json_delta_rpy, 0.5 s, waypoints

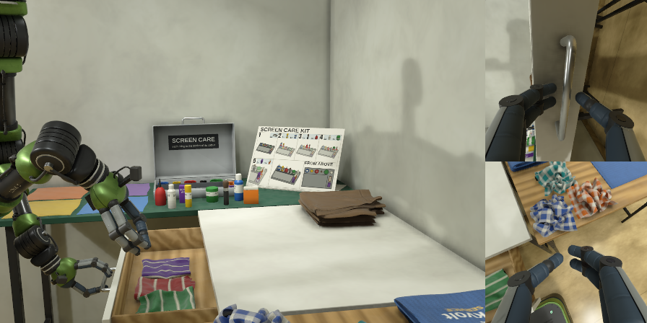R 487 -442 1009, 51 -24 -83, -36 -93 5, 8, tips 0 -13 146, 12 11 147, -12 12 147. L 337 100 725, 96 0 -28, -28 -1 -96, 28, tips 0 23 145, 12 -23 146, -12 -22 147. Base. Camera 557 -1418 1326, 13 98 -17, 99 -13 -2

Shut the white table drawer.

{"right": {"position": {"x": -0.1, "y": -0.1, "z": 0.0}, "thumb": {"thumb_x": 0.0, "thumb_y": -0.5, "thumb_z": -0.2}, "index": {"index_x": 0.0, "index_y": 0.3, "index_z": 0.1}, "middle": {"middle_x": 0.0, "middle_y": 0.1, "middle_z": 0.0}}, "left": {"position": {"x": -0.1, "y": 0.0, "z": -0.1}, "grip": 0.09, "thumb": {"thumb_x": 0.0, "thumb_y": -9.4, "thumb_z": 0.0}, "index": {"index_x": 0.0, "index_y": 7.3, "index_z": 0.0}, "middle": {"middle_x": 0.0, "middle_y": 9.2, "middle_z": 0.0}}, "base": {"forward": -0.1, "left": 0.0, "turn_left": 0.0}}
